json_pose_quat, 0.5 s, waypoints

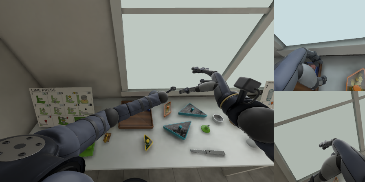R 497 -33 1347, 37 81 -45, 92 -25 30, 96, tips 15 -12 123, 24 105 124, 6 106 125, -10 40 67, -21 39 60. L 684 97 980, 28 -16 -95, -62 -78 -5, 35, tips 15 -22 124, 24 -72 126, 7 -72 125, -10 -40 66, -21 -39 59. Base. Camera 126 32 1595, 66 28 -69, 39 -92 0
{"right": {"position": [0.497, -0.033, 1.347], "rotation": [0.203, -0.627, -0.576, -0.484], "gripper": 0.096, "thumb": [0.015, -0.012, 0.123], "index": [0.024, 0.105, 0.124], "middle": [0.006, 0.106, 0.125], "ring": [-0.010, 0.040, 0.067], "little": [-0.021, 0.039, 0.060]}, "left": {"position": [0.684, 0.097, 0.980], "rotation": [0.028, 0.929, -0.331, 0.160], "gripper": 0.035, "thumb": [0.015, -0.022, 0.124], "index": [0.024, -0.072, 0.126], "middle": [0.007, -0.072, 0.125], "ring": [-0.010, -0.040, 0.066], "little": [-0.021, -0.039, 0.059]}, "base": [0.000, 0.000, 0.000]}

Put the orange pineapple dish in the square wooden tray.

{"right": {"index": [0.023, 0.106, 0.124], "little": [-0.022, 0.039, 0.059]}, "left": {"position": [0.694, 0.040, 0.978], "rotation": [0.063, 0.839, -0.518, 0.156], "index": [0.024, -0.072, 0.125], "middle": [0.006, -0.072, 0.125]}}
